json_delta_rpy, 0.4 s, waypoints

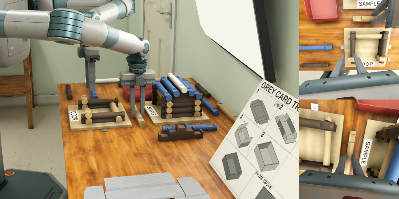R 648 -108 18, 1 0 -100, 92 39 0, 23. L 449 -62 96, 0 0 -100, 51 -86 0, 37. Base. Camera 956 -1640 620, -16 93 -33, 98 17 2

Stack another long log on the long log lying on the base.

{"right": {"position": {"x": 0.3, "y": -0.3, "z": 0.1}, "rotation": {"roll": 0.0, "pitch": 0.2, "yaw": 0.0}, "grip": 0.00}, "left": {"position": {"x": 60.4, "y": 91.2, "z": 23.8}, "rotation": {"roll": -0.1, "pitch": 0.1, "yaw": 23.0}}, "base": {"forward": 0.1, "left": 0.1, "turn_left": 0.0}}
